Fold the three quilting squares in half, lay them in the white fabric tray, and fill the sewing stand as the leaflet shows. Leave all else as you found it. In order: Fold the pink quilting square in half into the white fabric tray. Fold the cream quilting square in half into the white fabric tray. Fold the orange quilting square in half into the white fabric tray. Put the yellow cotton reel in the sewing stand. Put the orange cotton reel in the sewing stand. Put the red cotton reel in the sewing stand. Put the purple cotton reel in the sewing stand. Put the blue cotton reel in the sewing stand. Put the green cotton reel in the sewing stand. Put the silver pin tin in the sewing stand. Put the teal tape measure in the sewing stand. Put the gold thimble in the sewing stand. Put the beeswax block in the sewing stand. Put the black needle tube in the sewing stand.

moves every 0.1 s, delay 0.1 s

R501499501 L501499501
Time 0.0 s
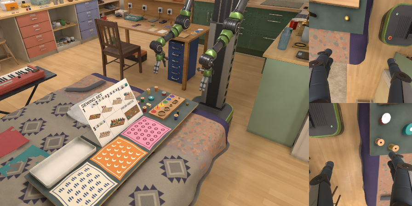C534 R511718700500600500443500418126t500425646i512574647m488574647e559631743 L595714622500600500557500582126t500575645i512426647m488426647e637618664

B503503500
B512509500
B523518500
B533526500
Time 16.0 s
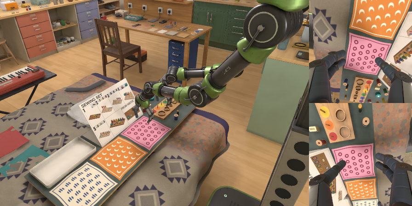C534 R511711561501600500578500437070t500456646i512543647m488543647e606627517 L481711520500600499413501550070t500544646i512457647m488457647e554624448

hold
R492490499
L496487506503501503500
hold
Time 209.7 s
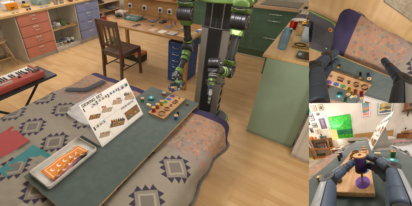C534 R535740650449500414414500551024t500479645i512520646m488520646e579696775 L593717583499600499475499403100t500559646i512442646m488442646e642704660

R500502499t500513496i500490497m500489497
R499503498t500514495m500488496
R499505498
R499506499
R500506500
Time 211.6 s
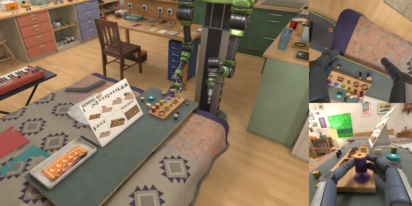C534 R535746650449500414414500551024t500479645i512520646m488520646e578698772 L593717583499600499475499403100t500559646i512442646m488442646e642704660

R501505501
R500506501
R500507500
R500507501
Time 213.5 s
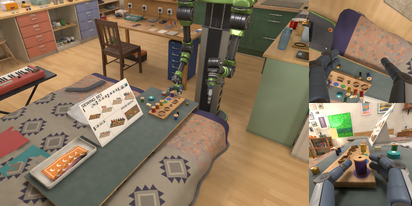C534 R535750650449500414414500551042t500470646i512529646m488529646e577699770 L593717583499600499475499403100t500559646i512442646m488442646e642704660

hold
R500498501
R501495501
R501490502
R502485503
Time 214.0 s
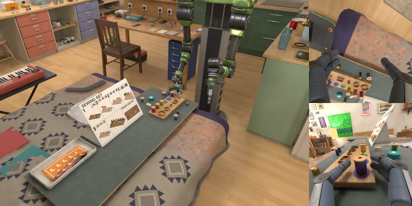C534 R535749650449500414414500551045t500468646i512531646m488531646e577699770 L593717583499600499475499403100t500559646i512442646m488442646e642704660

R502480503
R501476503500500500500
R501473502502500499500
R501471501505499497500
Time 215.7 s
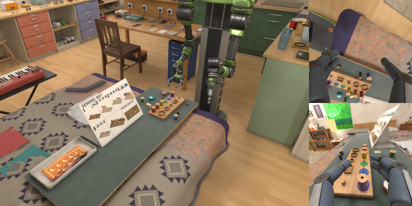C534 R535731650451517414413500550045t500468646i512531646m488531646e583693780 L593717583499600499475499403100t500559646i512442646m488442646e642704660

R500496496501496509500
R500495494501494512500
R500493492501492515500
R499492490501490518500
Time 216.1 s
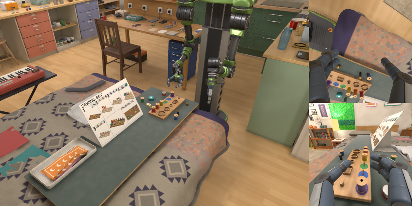C534 R535730649454513412411491545045t500468646i512531646m488531646e584694778 L593717583499600499475499403100t500559646i512442646m488442646e642704660

R499491489502489520500
R499492488502489521500
R499492488501489521500
R499492488501488521500
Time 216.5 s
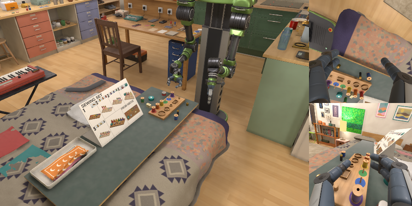C534 R535727645463506407411471534045t500468646i512531646m488531646e585696773 L593717583499600499475499403100t500559646i512442646m488442646e642704660

R499492488501488520500
R499493487501488520500
R499494486501488520500
R499494486501488520500
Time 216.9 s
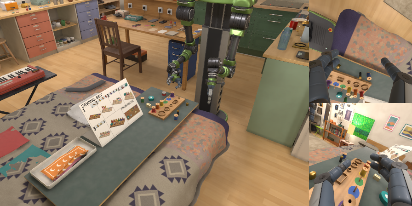C534 R535725640475499403416450522045t500468646i512531646m488531646e584698767 L593717583499600499475499403100t500559646i512442646m488442646e642704660

R499495486501488520500
R499495486501487520500
R499496485501487520500
R499497485501487520500
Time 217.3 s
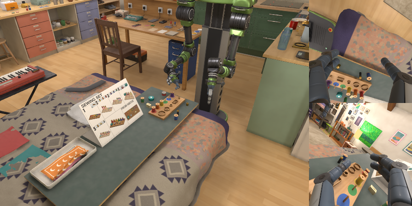C534 R534723635489496401427432510045t500468646i512531646m488531646e581701761 L593717583499600499475499403100t500559646i512442646m488442646e642704660

R499498484501487520500
R499498484501487520500
R499499484502487520500
R500499483502487520500
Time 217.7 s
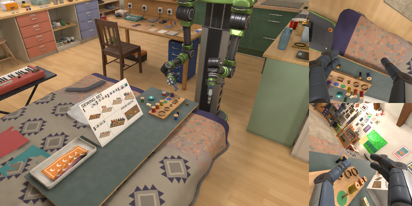C534 R534723630505497400444417500045t500468646i512531646m488531646e576703754 L593717583499600499475499403100t500559646i512442646m488442646e642704660

R500499482502486520500
R500499482501486519500
R499499481502486519500
R500499481502486519500
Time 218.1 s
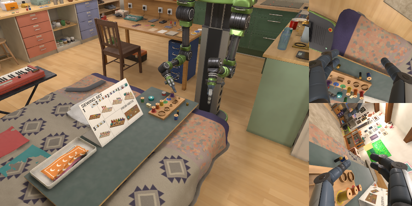C534 R535723624521502402464407491045t500468646i512531646m488531646e570705747 L593717583499600499475499403100t500559646i512442646m488442646e642704660

R500499480502486519500
R500500480502486519500
R500499480502486519500
R500499480502486519500
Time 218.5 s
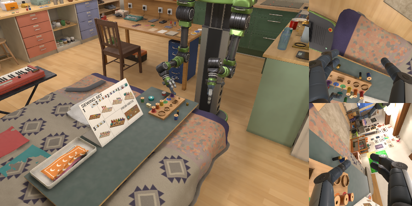C534 R535723617535510407486402485045t500468646i512531646m488531646e563706739 L593717583499600499475499403100t500559646i512442646m488442646e642704660

R501499480503485519500
R501499479503485519500
R501499480503485518500
R501499480503486518500
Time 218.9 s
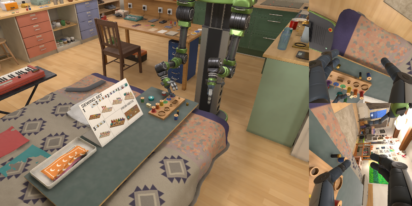C534 R535723611547521414510402482045t500468646i512531646m488531646e557706729 L593717583499600499475499403100t500559646i512442646m488442646e642704660

R501500480504486518500
R501500480504485519500
R501500480504485519500
R501500480504485518500
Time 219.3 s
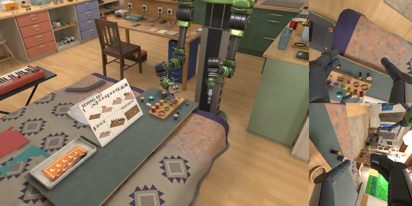C534 R535724604554535424533407481045t500468646i512531646m488531646e552704719 L593717583499600499475499403100t500559646i512442646m488442646e642704660

R501501480505486518500
R502501480505486518500
R502502480505486518500
R503503480505485518500
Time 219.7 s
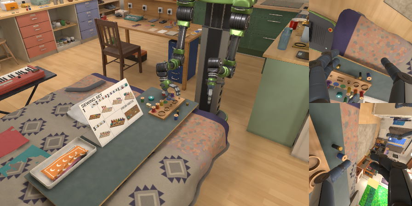C534 R536725598558550435554417484045t500468646i512531646m488531646e549701709 L593717583499600499475499403100t500559646i512442646m488442646e642704660

R502504480506485518500
R502504481506486517500
R501503486504490513500
hold
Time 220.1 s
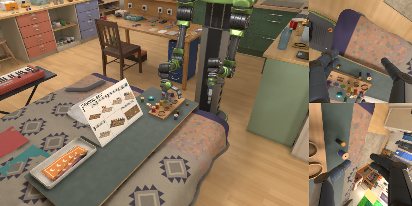C534 R536726591556565449571430489045t500468646i512531646m488531646e547697699 L593717583499600499475499403100t500559646i512442646m488442646e643705660

hold
hold
hold
R501501495502496506500
R502504489504492511500
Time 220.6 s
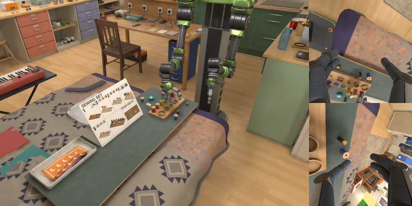C534 R536727590555568451574434491045t500468646i512531646m488531646e547696696 L593717583499600499475499403100t500559646i512442646m488442646e643705660

R502505484506488516500
R502506484507487517500
R502506485508486518500
R502507487508487518500
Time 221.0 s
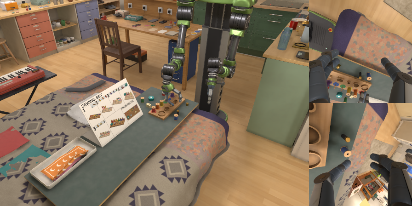C534 R536729586549578461584445496045t500468646i512531646m488531646e548692689 L593717583499600499475499403100t500559646i512442646m488442646e643705660

R501508488509487518500
R501509489509487518500
R501509490509487519500
R502511491509488519500
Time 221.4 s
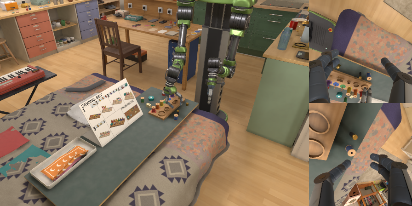C534 R536732582537590476593463505045t500468646i512531646m488531646e550687681 L593717583499600499475499403100t500559646i512442646m488442646e643705660

R502512492509488519500
R502513492510489518500
R501512494509490516500
R501511495508492514500
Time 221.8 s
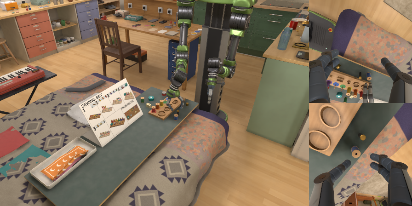C534 R536736579520597490597481515045t500468646i512531646m488531646e554681673 L593717583499600499475499403100t500559646i512442646m488442646e643705660

R501509497506494511500
R501507498505495509500
R500511500
R500515501
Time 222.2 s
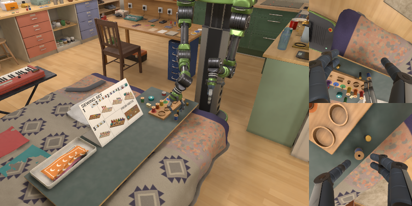C534 R537740578507600500597493522045t500468646i512531646m488531646e557677668 L594717583499600499475499403100t500559646i512442646m488442646e643705660

R500520502500500501500
R500521501
R500521501
R500520501
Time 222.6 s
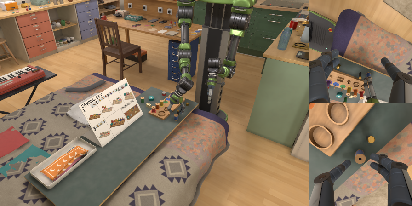C534 R536746578504600501597495523045t500468646i512531646m488531646e557675667 L593717583499600499475499403100t500559646i512442646m488442646e643705660

R500517501
R500513501
R500507501
hold
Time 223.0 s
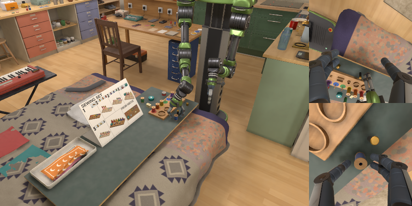C534 R536752578504600501597496523045t500468646i512531646m488531646e557673665 L594717583499600499475499403100t500559646i512442646m488442646e643705660

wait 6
R499499502
hold
hold
hold
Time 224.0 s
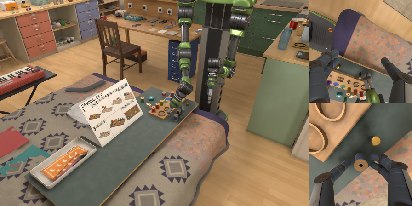C534 R536753578504600501597496523045t500468646i512531646m488531646e557672665 L594717583499600500475499403100t500559646i512442646m488442646e643705660

R499499502t500504500i500496500m500497500
R498499502t500512500i500489500m500489500
Rt500512500i500489500
Rt500504500i500493501m500493501
Rt500506498i500495499m500496499
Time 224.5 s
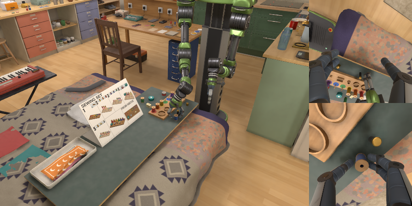C534 R536753578504600501597496523029t500477646i512523646m488523646e557673665 L594717583499600500475499403100t500559646i512442646m488442646e643705660

Rt500515494i500489496m500489496
Rt500524490i500483494m500483494
Rt500522490i500483493m500482493
Ri500483494
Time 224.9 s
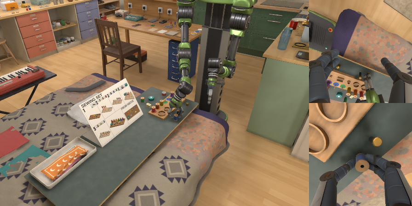C534 R536753578504600501597496523020t500482644i512519646m488520646e557673665 L594717583499600500475499403100t500559646i512442646m488442646e643705660

Rt500520491
hold
Rt500519492
R500496501
R500491502
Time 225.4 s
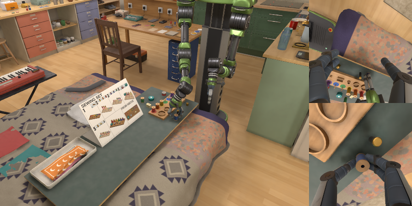C534 R536753578504600501597496523019t500483644i512519646m488520646e557673665 L593717583499600499475499403100t500559646i512442646m488442646e643705660

R500485502
R500479503
R499474504
R498471506
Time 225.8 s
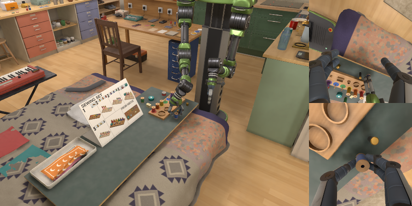C534 R536748578504600501597496523019t500483644i512519646m488520646e557674666 L593717583499600500475499403100t500559646i512442646m488442646e643705660

R496471510500501500500
R494474517500503500500
R492478525500506500500
R490482534500508500500
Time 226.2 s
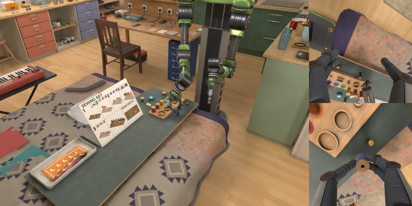C534 R534739581504600500598496521019t500483644i512519646m488520646e557679670 L594717583499600500475499403100t500559646i512442646m488442646e643705660

R490486538500509500500
R491491540501510500500
R493495539501509500500
R495498538501509500500
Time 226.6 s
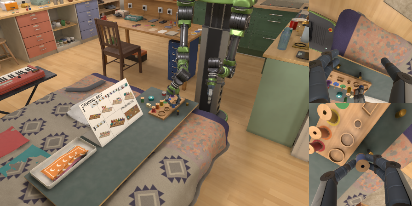C534 R531735593504600500599496511019t500483644i512519646m488520646e556687680 L593717583499600500475499403100t500559646i512442646m488442646e643705660

R496499538500509500500
R497500538500509500500
R498500539500509500500
R498501539501509500500
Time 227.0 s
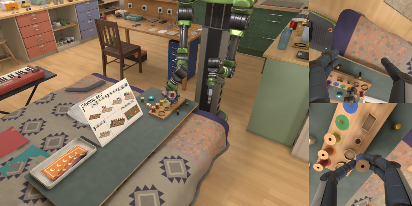C534 R530735605504600499600496501019t500483644i512519646m488520646e556693689 L593717583499600500475499403100t500559646i512442646m488442646e643705660

R499501539501509500500
R499501539501508500500
R498500539500508500500
R497500539500508500500
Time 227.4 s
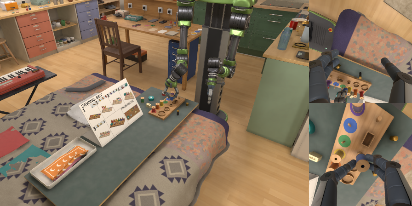C534 R530736617504600499600496491019t500483644i512519646m488520646e557698699 L593717583499600500475499403100t500559646i512442646m488442646e642704660

R496501538500508499500
R494503537500507499500
R493505534500506499500
R493506531500505498500
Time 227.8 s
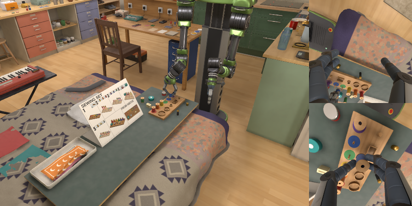C534 R528736630505600499598495483019t500483644i512519646m488520646e557702708 L593717583499600500475499403100t500559646i512442646m488442646e642704660

R494506525
R495506520500503498500
R496504513
hold
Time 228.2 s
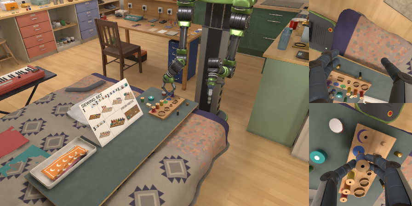C534 R526738637507600498597493479019t500483644i512519646m488520646e558704716 L593717583499600499475499403100t500559646i512442646m488442646e642704660

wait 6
R501500501
hold
Rt500518492m500481493
hold
hold
R499501501
R499502501499500500500
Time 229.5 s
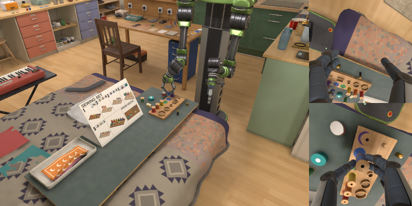C534 R526739638507600498597493478019t500483644i512518646m488520646e558704717 L593717583499600499475499403100t500559646i512442646m488442646e642704660

R499504501
R500504501
R500504501
R500505501
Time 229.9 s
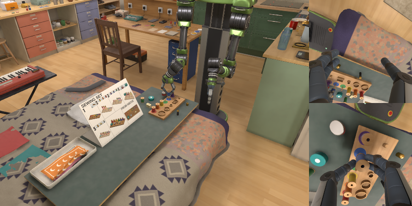C534 R526740639507600498597493478019t500483644i512518646m488520646e558704718 L593717583499600499475499403100t500559646i512442646m488442646e642704660

R500506501
R500508501
R500509501
R500511501
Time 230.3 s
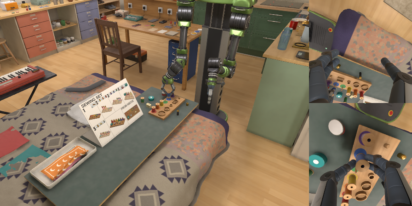C534 R526742639507600497597493478019t500483644i512518646m488520646e558704718 L593717583499600499475499403100t500559646i512442646m488442646e642704660

R500511501
R501511501t500517493m500482493
R501510501
R501510500
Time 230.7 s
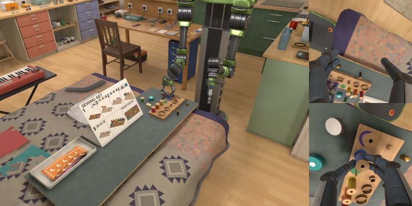C534 R526746639507600498597493478019t500483644i512518646m488520646e558704719 L593717583499600499475499403100t500559646i512442646m488442646e642704660

R500508500
R500506500
R500503501
hold
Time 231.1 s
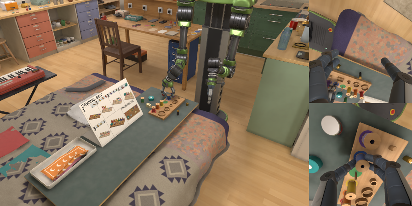C534 R526749638507600497597493478019t500483644i512518646m488519646e558705719 L593717583499600499475499403100t500559646i512442646m488442646e642704660

hold
Rt500509497i500491497m500491497
Rt500499500i500499500m500499500
Rt500499500i500501500m500501500
Rt500498500i500503500m500503500
Rt500497500i500504500m500504500
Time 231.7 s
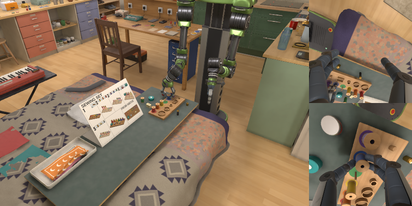C534 R526749638507600497597493478022t500481644i512519646m488521646e558705720 L593717583499600499475499403100t500559646i512442646m488442646e642704660

Rt500491500i500509500m500508500
Rt500490501m500508501
Rm500505500
Rt500496501m500502500
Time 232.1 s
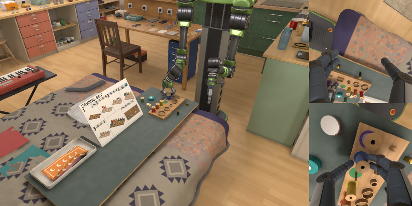C534 R526749639507600498597493478036t500474644i512527646m488528646e558705720 L593717583499600499475499403100t500559646i512442646m488442646e642705660

hold
R500496501t500499500
R500491501t500499500
R500483501
R500475501
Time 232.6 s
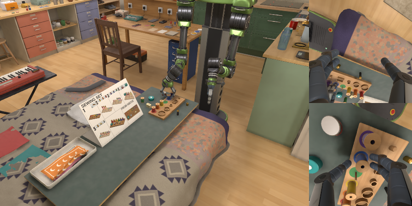C534 R526748639507600497597493478043t500469645i512529646m488529646e558705720 L593717583499600499475499403100t500559646i512442646m488442646e642704660

R500472501
R501474501
R501481501
hold
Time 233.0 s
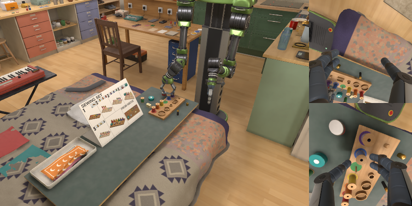C534 R526740639507600497597493478043t500469645i512529646m488529646e558704718 L593717583499600499475499403100t500559646i512442646m488442646e642704660

R500495500
hold
hold
hold
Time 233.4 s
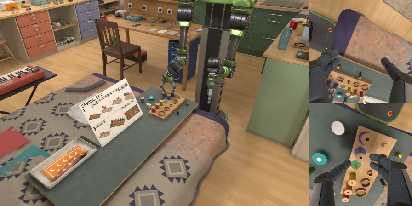C534 R526738639507600497597493478043t500469645i512529646m488529646e558704717 L593717583499600499475499403100t500559646i512442646m488442646e642704660

R496499501
R491498501500501500500
R483498501
R476498501500502500500
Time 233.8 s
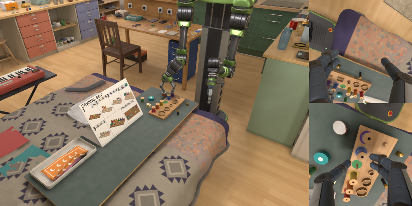C534 R524737639507600497597493478043t500469645i512529646m488529646e557704717 L593717583499600499475499403100t500559646i512442646m488442646e642704660

R468498501
R463498501501502501500
R459498501501502501500
R458499500501503501500
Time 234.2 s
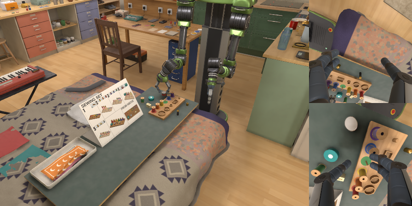C534 R514737639507600498597493476043t500469645i512529646m488529646e555703715 L593717583499600499475499403100t500559646i512442646m488442646e642704660

R457500500500503501500
R456500499500503501500
R453501498500503501500
R450502497
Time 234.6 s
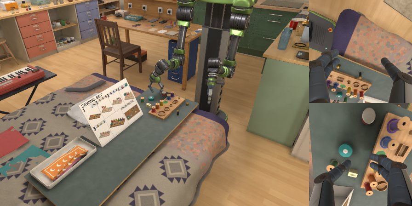C534 R500737638507600498596493473043t500469645i512529646m488529646e550702711 L593717583499600499475499403100t500559646i512442646m488442646e642704660

R449505496500503501500
R449507496
R454509496500503501500
R460512497
